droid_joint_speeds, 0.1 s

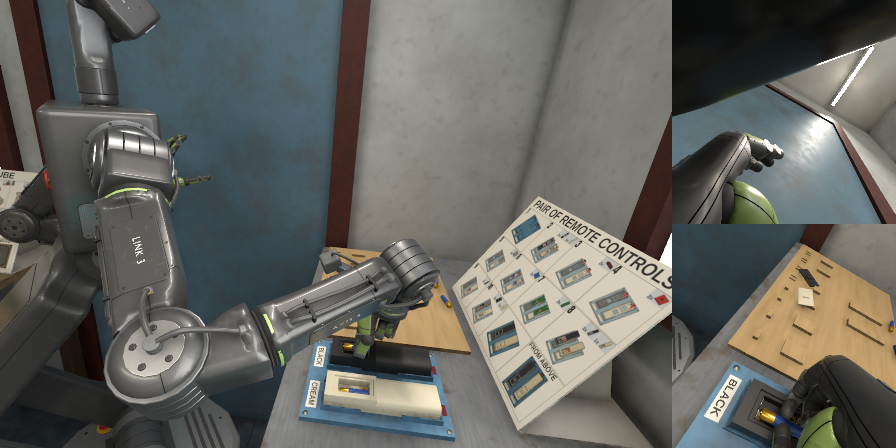R joints -13 61 27 97 92 -93 -46, 320 -462 35, -22 2 -97, 67 73 -14, 0, tips 18 35 106, 19 55 108, 6 44 67, -10 42 59, -22 41 53. L joints -45 16 -17 138 6 66 -5, 218 147 264, 84 -24 49, 44 -24 -86, 96, tips 15 12 123, 21 -106 124, 4 -106 125, -13 -107 122, -28 -104 102. Torso joints 362. Base. Camera -17 -821 435, 56 76 -33, 81 -58 8

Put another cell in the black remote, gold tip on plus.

[-0.01, -0.02, -0.03, 0.00, -0.03, 0.02, -0.02, 1.00, 0.000, 0.000, 0.000, 0.000, 0.000, 0.000, 0.000, 0.000, 0.000, 0.000, 0.000, 0.000, 0.000, 0.000, 0.000, 0.00, 0.00, 0.00, 0.00, 0.00, 0.00, 0.00, 0.00, 0.000, 0.000, 0.000, 0.000, 0.000, 0.000, 0.000, 0.000, 0.000, 0.000, 0.000, 0.000, 0.000, 0.000, 0.000, 0.000, 0.000, 0.000, 0.00]
